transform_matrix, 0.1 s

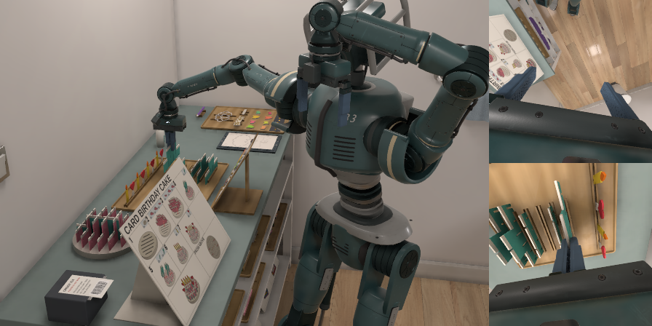R 144 -767 107, -1 -1 -100, 63 -78 0, 2. L 314 161 540, 0 0 -100, 0 100 0, 110. Base. Camera 1218 1054 1001, -56 -72 -42, -79 62 -1
right matrix: 0.775 0.631 -0.009 0.144 0.631 -0.776 -0.008 -0.767 -0.012 0.001 -1.000 0.107; gripper: 0.002
left matrix: -1.000 -0.001 0.001 0.314 -0.001 1.000 -0.001 0.161 -0.001 -0.001 -1.000 0.540; gripper: 0.110
base: 0.000 0.000 0.000

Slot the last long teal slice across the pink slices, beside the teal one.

right matrix: 0.779 0.627 -0.010 0.147 0.627 -0.779 -0.007 -0.763 -0.012 -0.001 -1.000 0.156; gripper: 0.000
